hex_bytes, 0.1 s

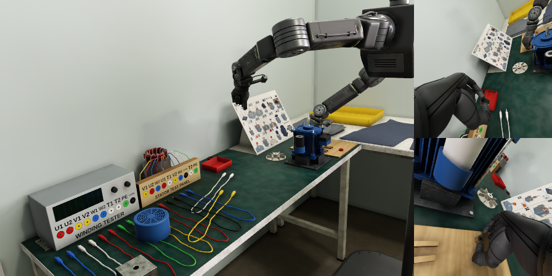R 468 609 1680, -1 100 0, -98 -1 -22, 13, tips 14 22 90, 14 57 92, 5 37 62, -8 34 55, -18 33 50. L 128 306 1347, 0 100 1, 9 1 -100, 4, tips 14 -27 90, 15 -48 92, 5 -38 52, -9 -35 47, -18 -35 42. Base. Camera 627, -2 29 96, 100 8 0

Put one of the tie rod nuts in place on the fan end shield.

800800800800800800D72800800800800800800800800800800800800800800800800800800800800800FFF800800800800800800800800800800800800800800800800800800
